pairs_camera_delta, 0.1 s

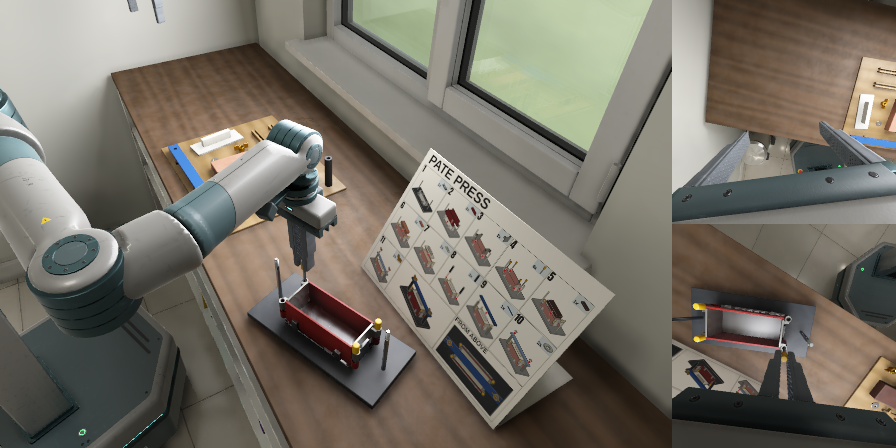R -60 70 911, 1 72 69, -77 -43 46, 11. L -558 -623 1415, 0 74 68, 76 44 -48, 128. Base. Camera 795, 0 -73 -68

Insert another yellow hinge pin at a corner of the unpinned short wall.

R: position x=+0 y=+7 z=+5 rotation rx=+0.1 ry=+0.0 rz=+0.0 grip=-11 | L: position x=+0 y=+0 z=+0 rotation rx=+0.0 ry=+0.1 rz=-0.1
